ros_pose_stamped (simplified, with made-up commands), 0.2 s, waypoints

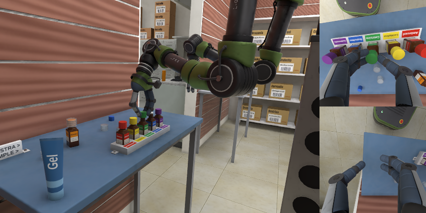R 477 -182 945, -3 6 -100, -42 90 7, 34, tips 0 -26 145, 12 25 147, -12 25 147. L 417 229 893, 0 -6 -100, -1 100 -6, 17, tips 0 17 144, 12 -17 146, -12 -17 146. Base. Camera -155 765 1091, 66 -72 -22, -73 -68 4
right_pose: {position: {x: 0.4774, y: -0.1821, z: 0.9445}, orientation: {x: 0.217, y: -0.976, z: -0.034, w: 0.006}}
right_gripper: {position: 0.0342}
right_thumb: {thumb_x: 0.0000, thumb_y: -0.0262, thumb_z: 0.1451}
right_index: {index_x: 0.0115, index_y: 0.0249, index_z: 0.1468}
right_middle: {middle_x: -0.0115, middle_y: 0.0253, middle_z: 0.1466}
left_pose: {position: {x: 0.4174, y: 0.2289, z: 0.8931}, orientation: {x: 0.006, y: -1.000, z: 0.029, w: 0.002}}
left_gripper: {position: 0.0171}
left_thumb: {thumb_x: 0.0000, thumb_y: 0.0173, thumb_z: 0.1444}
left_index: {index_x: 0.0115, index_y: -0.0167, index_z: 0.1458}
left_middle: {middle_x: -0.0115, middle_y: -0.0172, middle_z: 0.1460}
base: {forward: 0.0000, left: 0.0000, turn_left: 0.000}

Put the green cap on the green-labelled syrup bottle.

right_pose: {position: {x: 0.4775, y: -0.1821, z: 0.9445}, orientation: {x: 0.217, y: -0.976, z: -0.033, w: 0.006}}
right_gripper: {position: 0.0343}
right_thumb: {thumb_x: 0.0000, thumb_y: -0.0258, thumb_z: 0.1451}
right_index: {index_x: 0.0115, index_y: 0.0256, index_z: 0.1463}
right_middle: {middle_x: -0.0115, middle_y: 0.0251, middle_z: 0.1467}
left_pose: {position: {x: 0.4184, y: 0.2290, z: 0.8866}, orientation: {x: -0.141, y: -0.989, z: 0.031, w: 0.003}}
left_gripper: {position: 0.0025}
left_thumb: {thumb_x: 0.0000, thumb_y: 0.0078, thumb_z: 0.1414}
left_index: {index_x: 0.0115, index_y: -0.0092, index_z: 0.1438}
left_middle: {middle_x: -0.0115, middle_y: -0.0087, middle_z: 0.1430}
base: {forward: -0.0001, left: 0.0000, turn_left: 0.000}
